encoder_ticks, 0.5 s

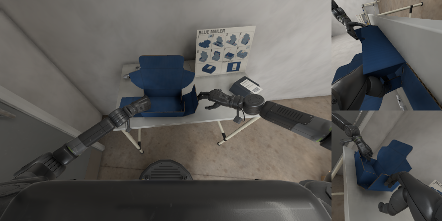R joints 50 71 -74 105 144 -19 -81, 450 -212 84, 27 41 -87, 49 72 50, 51, tips 15 15 124, 23 81 125, 6 82 125, -10 40 66, -21 39 59. L joints 20 41 -46 111 10 -26 -43, 507 127 48, 90 10 -41, -9 100 3, 0, tips 15 -40 124, 17 -52 125, 7 -45 62, -10 -43 56, -22 -41 51. Torso joints 291. Base. Head 0 55. Camera 81 -2 588, 54 0 -84, 0 -100 0
2618,2851,1206,3245,3690,1832,1122,51,15,15,124,23,81,125,6,82,125,-10,40,66,-21,39,59,2280,2518,1524,3306,2165,1755,1563,0,15,-40,124,17,-52,125,7,-45,62,-10,-43,56,-22,-41,51,291,0,0,2048,2047,2673

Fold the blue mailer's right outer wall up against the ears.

2679,2772,1178,3252,3618,1822,1195,50,15,14,124,23,79,125,6,79,125,-10,40,66,-21,39,59,2272,2514,1525,3294,2155,1766,1561,0,19,-60,116,21,-32,116,7,-45,62,-10,-43,56,-21,-41,52,291,0,0,2048,2047,2673
